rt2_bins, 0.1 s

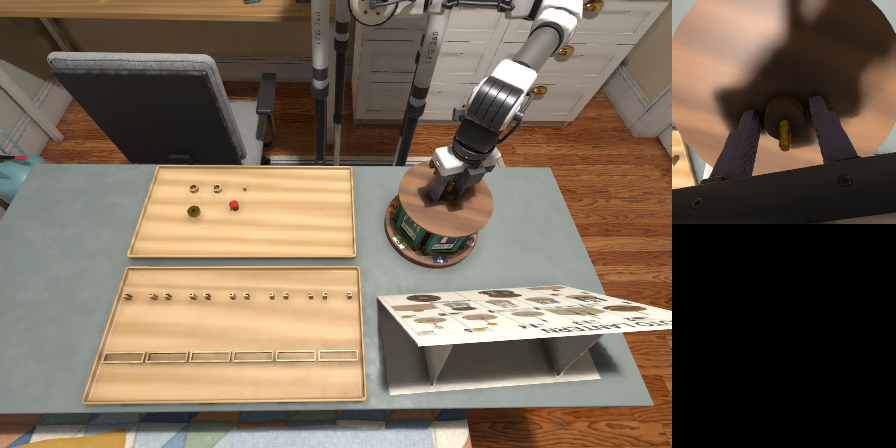R 555 247 950, 0 0 -100, -51 86 0, 44. Base. Camera 1018 111 1509, -50 -11 -86, -25 97 2

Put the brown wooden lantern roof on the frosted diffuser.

0 128 128 128 128 128 128 152 128 128 128
